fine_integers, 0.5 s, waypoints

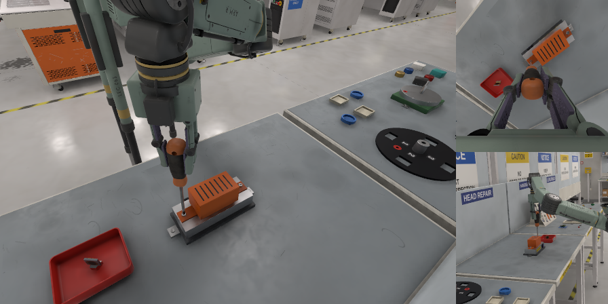R 715 -164 217, -1 1 -100, 63 78 0, 31. Base. Camera 1000 -266 499, -60 44 -67, 56 83 4
71528,-16373,21746,-10483,-29529,-89,3111,0,0,0

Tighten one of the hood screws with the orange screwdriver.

71385,-16358,22344,-5848,-30874,31,0,-58,3,-1
